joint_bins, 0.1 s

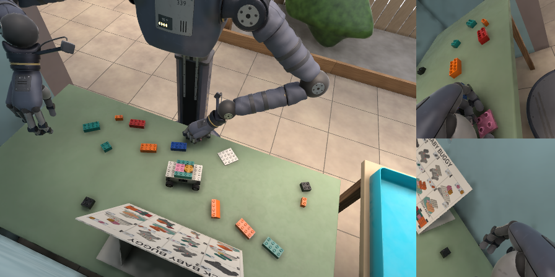R joints 77 59 -73 118 64 -69 40, 527 -201 334, 1 0 -100, 94 35 1, 44, tips 15 17 124, 24 76 125, 6 77 125, -10 41 66, -21 39 60. L joints 1 57 -68 123 17 -33 6, 215 126 -1, 0 0 -100, -41 91 0, 24, tips 16 -20 106, 16 -74 108, 6 -44 75, -10 -40 66, -21 -39 59. Torso joints 756. Base. Camera 831 290 883, -58 -11 -81, -29 96 8

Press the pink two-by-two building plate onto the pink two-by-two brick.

128 128 128 128 128 128 128 118 128 128 128 128 128 128 128 128 128 128 128 128 128 128 128 128 128 128 128 128 128 128 63 128 128 128 128 129 128 128 128 128 128 128 128 128 128 128 128 128 128 128
